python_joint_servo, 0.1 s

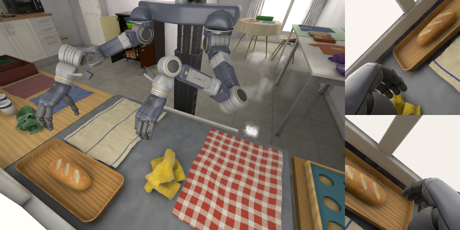R joints 33 73 -66 76 42 -72 36, 666 -187 966, 10 0 -99, 99 0 10, 90, tips 15 -6 124, 21 100 125, 4 99 125, -12 100 122, -28 100 105. L joints 32 62 -62 98 38 -90 37, 550 118 951, 0 0 -100, -99 14 0, 41, tips 15 -20 124, 21 -75 126, 4 -77 125, -12 -77 122, -27 -79 109. Torso joints 537. Base. Camera 880 383 1364, -69 -34 -64, -45 89 1
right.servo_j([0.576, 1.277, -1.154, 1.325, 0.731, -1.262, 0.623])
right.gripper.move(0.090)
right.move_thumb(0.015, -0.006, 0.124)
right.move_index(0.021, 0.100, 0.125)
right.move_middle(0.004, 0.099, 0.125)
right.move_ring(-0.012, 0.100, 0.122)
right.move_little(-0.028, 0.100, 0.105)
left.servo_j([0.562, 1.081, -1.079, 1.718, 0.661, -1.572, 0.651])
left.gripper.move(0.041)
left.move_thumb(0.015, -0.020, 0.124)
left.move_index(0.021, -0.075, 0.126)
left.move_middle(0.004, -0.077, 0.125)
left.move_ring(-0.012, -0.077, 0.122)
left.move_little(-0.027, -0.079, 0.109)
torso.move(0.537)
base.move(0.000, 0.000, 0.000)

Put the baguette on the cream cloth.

right.servo_j([0.454, 1.272, -1.183, 1.174, 0.670, -1.148, 0.667])
right.move_index(0.021, 0.099, 0.125)
right.move_ring(-0.012, 0.099, 0.122)
left.servo_j([0.562, 1.082, -1.077, 1.718, 0.663, -1.574, 0.651])
left.move_thumb(0.015, -0.018, 0.124)
left.move_index(0.021, -0.076, 0.125)
left.move_middle(0.004, -0.076, 0.125)
left.move_ring(-0.012, -0.078, 0.122)
left.move_little(-0.027, -0.079, 0.110)
torso.move(0.536)
